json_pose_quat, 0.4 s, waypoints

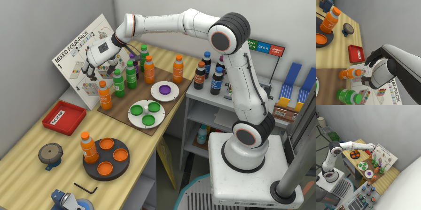R 668 -312 235, 18 -28 -94, 88 47 3, 50, tips 21 31 176, 34 102 178, 9 102 178, -14 57 94, -30 55 85. Camera 361 670 1125, 4 -67 -74, -100 -6 0
{"arm": {"position": [0.668, -0.312, 0.235], "rotation": [0.153, 0.511, 0.843, -0.074], "gripper": 0.050, "thumb": [0.021, 0.031, 0.176], "index": [0.034, 0.102, 0.178], "middle": [0.009, 0.102, 0.178], "ring": [-0.014, 0.057, 0.094], "little": [-0.030, 0.055, 0.085]}}

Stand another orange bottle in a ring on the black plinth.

{"arm": {"position": [0.668, -0.315, 0.211], "rotation": [0.156, 0.512, 0.841, -0.078], "thumb": [0.021, 0.030, 0.176], "little": [-0.030, 0.056, 0.084]}}
